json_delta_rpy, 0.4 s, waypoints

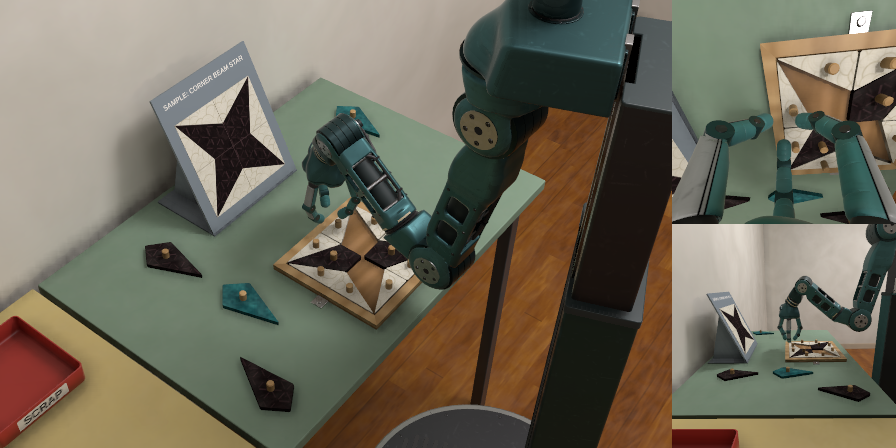R 390 -170 60, 0 0 -100, -57 82 0, 32, tips 0 -24 153, 21 12 153, -21 12 153. Base. Camera -24 1076 1290, 22 -68 -69, -95 -30 0

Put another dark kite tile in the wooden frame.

{"arm": {"position": {"x": 131.2, "y": 82.1, "z": 5.8}, "rotation": {"roll": -0.1, "pitch": 0.2, "yaw": 17.4}, "thumb": {"thumb_x": 0.0, "thumb_y": 0.2, "thumb_z": 0.0}, "index": {"index_x": -0.6, "index_y": 0.2, "index_z": 0.4}, "middle": {"middle_x": 0.2, "middle_y": 0.3, "middle_z": -0.2}}, "base": {"forward": -0.2, "left": 0.0, "turn_left": 0.0}}
